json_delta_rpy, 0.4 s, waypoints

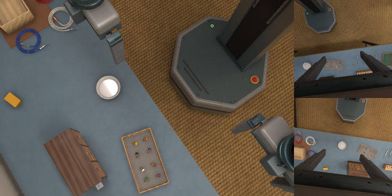R 599 -62 1203, 0 0 -100, 0 100 0, 128. L 463 356 1163, 0 0 -100, 0 100 0, 128. Camera 672 226 1803, -12 -18 -98, -83 56 0

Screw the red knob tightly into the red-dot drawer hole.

{"right": {"position": {"x": 0.2, "y": -0.5, "z": 0.1}}, "left": {"position": {"x": 3.4, "y": 2.6, "z": -5.2}, "rotation": {"roll": 0.8, "pitch": -2.3, "yaw": -2.5}}}
